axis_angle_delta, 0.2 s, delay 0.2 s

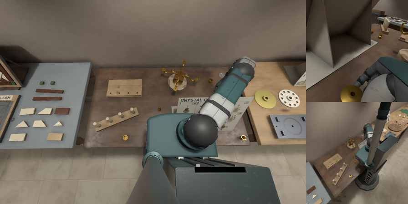R 393 -344 30, -45 -13 -88, -28 96 0, 24, tips 15 18 125, 15 72 126, 6 43 74. Base. Head 0 69. Camera -4 173 873, 36 0 -93, 0 -100 0

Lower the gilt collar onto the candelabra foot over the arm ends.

position: 0.0 0.0 2.5; gripper: 0.7; thumb: 0.1 2.2 -0.5; index: 0.2 -2.0 -0.5; middle: 0.0 0.0 -0.5
base: 0.0 0.0 0.0
head: 0.0 -0.1
